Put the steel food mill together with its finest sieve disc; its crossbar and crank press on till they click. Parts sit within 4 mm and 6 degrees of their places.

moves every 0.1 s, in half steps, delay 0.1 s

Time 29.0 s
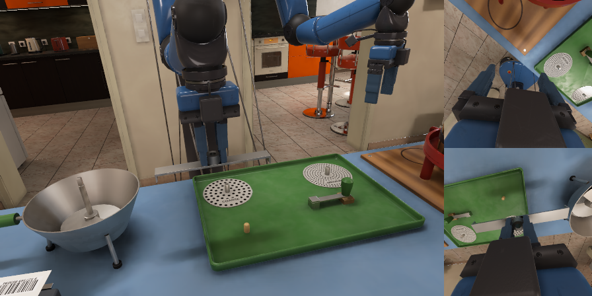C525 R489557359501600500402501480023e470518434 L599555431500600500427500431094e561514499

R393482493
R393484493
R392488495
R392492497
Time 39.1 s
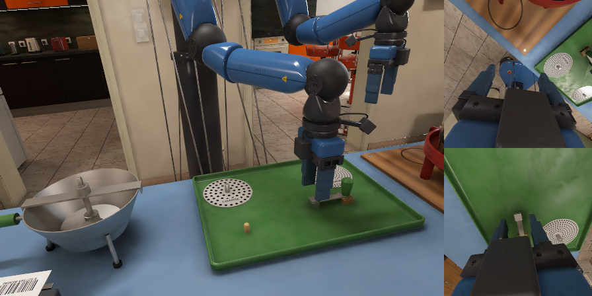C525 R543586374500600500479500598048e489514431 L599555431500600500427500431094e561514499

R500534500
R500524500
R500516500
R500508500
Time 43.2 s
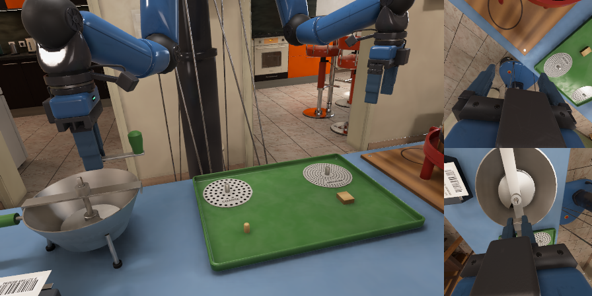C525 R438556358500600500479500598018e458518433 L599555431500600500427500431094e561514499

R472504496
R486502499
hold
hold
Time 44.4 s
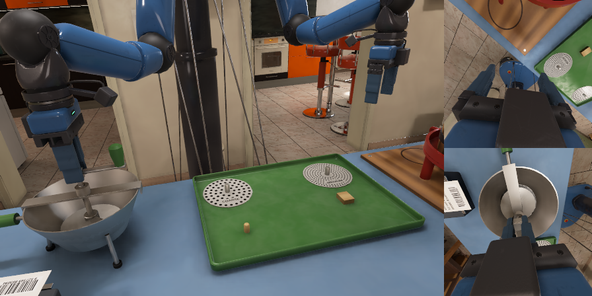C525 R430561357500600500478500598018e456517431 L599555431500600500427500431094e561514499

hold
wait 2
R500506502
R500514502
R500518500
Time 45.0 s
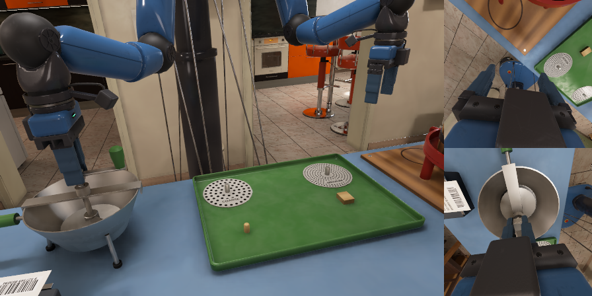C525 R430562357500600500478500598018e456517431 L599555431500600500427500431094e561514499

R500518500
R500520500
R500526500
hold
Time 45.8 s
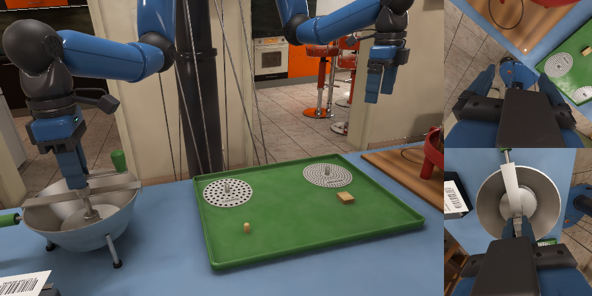C525 R430564357500600499478501598018e456517432 L600555432500600500427500431094e561514499

R500490500
R500488500
hold
hold
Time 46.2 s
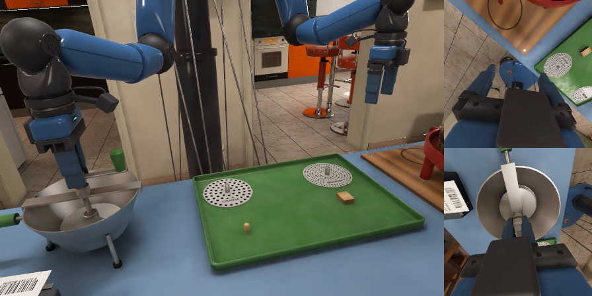C525 R430563357500600500478500598018e456517432 L599555431500600500427500431094e561514499

hold
hold
R500504500
R500508500500500500526
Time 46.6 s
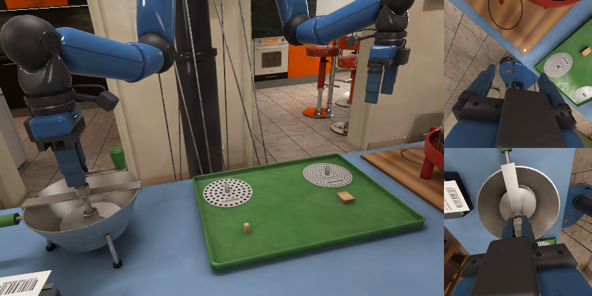C525 R430562357500600500478500598018e456517432 L600555431500600500427500431094e561514499

hold
hold
hold
hold
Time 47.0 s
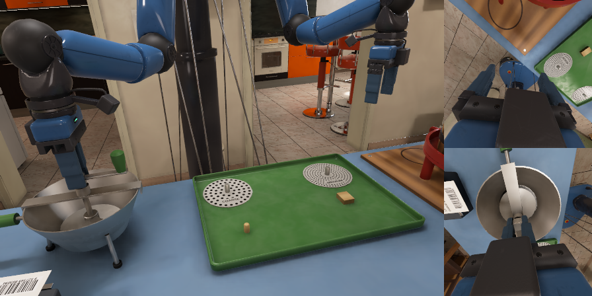C525 R430564357500600500478500598018e456517432 L599555431500600500427500431094e561514499

hold
hold
hold
R500484502
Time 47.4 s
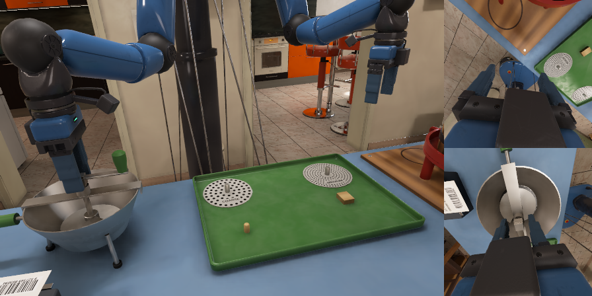C525 R430563357500600500478500598044e456517432 L599555431500600500427500431094e561514499

R500464502
R500442500
R498430501498500501500
R493428503488500506500
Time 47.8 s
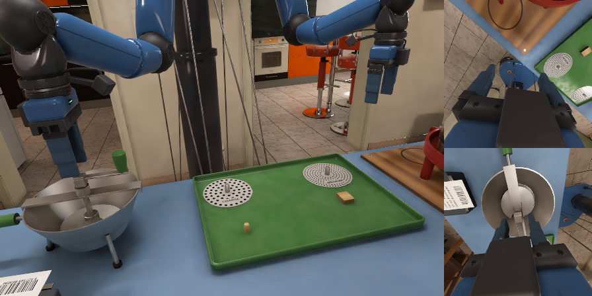C525 R430554357500600499478501598044e456517431 L599555431500600500427500431094e561514499

R488432506480500508500
R486436509477500509500
R485442513479500510500
R485456511484500507500
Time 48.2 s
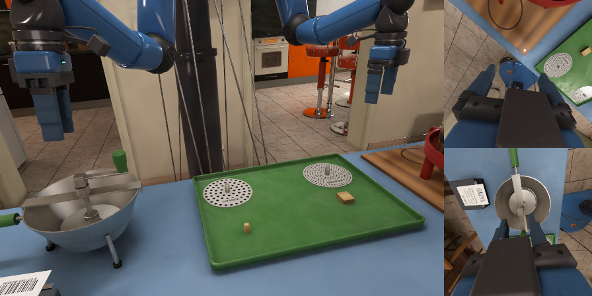C525 R428539359494599484478514597044e456518433 L599555431500600500427500431094e561514499

R488470507488500506500
R495486503
R498496500
hold
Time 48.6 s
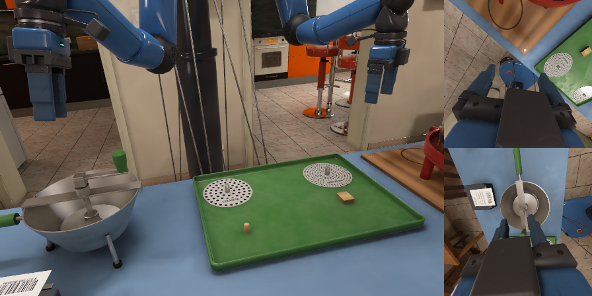C525 R426533360491597477477520595044e457519436 L599555431500600500427500431094e561514499

hold
hold
hold
hold
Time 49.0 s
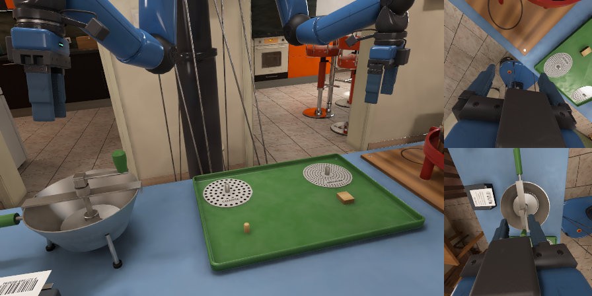C525 R426533360491597477477520595044e457518436 L599555431500600500427500431094e561514499

hold
hold
hold
hold
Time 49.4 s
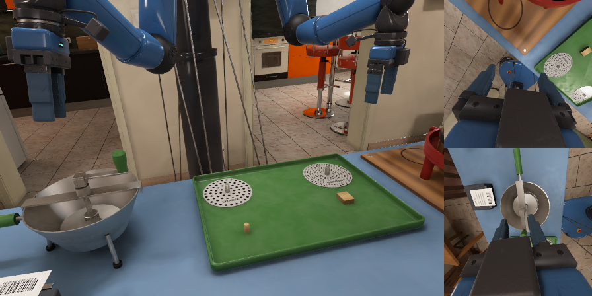C525 R426533360491597477477520595044e457518436 L599555431500600500427500431094e561514499

done
